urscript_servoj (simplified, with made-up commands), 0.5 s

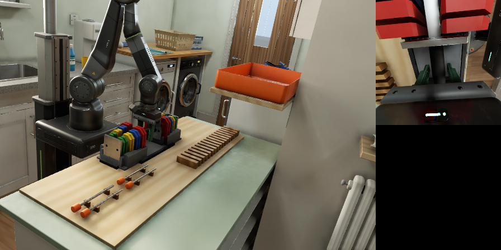R joints -22 26 123 1 30 -69, 351 49 66, 0 1 -100, -100 0 0, 44. Torso joints 518. Base. Camera 1011 -914 573, -41 84 -35, 87 48 14
servoj([-0.3799, 0.4625, 2.1432, 0.0222, 0.5319, -1.2076])
rq_move(154)
set_torso([0.518])
set_base([0.000, 0.000, 0.0000])

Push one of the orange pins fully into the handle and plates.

servoj([-0.3776, 0.3702, 2.1217, 0.0181, 0.6471, -1.2051])
set_base([0.000, 0.000, 0.0001])
